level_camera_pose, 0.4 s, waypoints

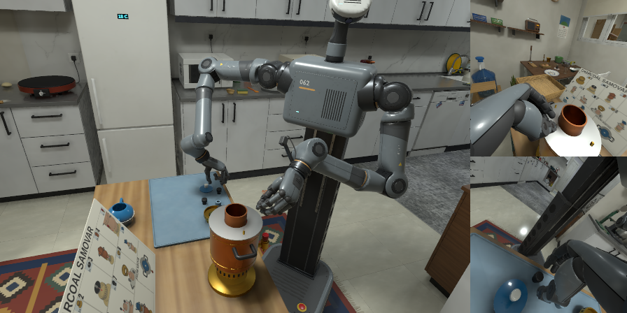R -54 703 1085, 0 100 -1, 99 0 15, 36, tips 17 20 124, 26 73 125, 6 73 125, -13 40 67. L 100 497 652, -71 71 -1, -1 0 100, 4, tips 16 -36 124, 24 -57 124, 6 -57 125, -13 -41 66. Base. Camera 781, 2 47 88, 100 -5 0
R487676521500600499599500515036t500500500i500500500m500500500r500500500 L525624413429571499499500600004t500500500i500500500m500500500r500500500 B500500500

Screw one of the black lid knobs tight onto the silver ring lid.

R489678523499600500599501516037 L525624413429571499499500600005r500500499
